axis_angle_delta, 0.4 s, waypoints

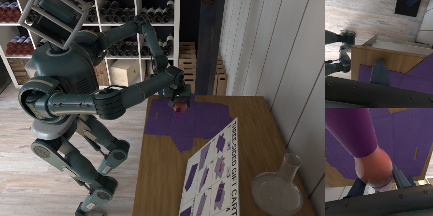R 539 14 108, 12 32 -94, -99 -6 -15, 58. L 417 187 14, -1 2 -100, 100 4 -1, 0. Base. Camera 608 -882 834, -13 76 -64, 99 16 -1

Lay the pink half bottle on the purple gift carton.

right position: 1.0 4.9 -2.6; rotation: 0.99 -0.07 0.12 16.4; gripper: 4.8
left position: -0.1 0.0 0.0
base: 0.0 0.0 0.0
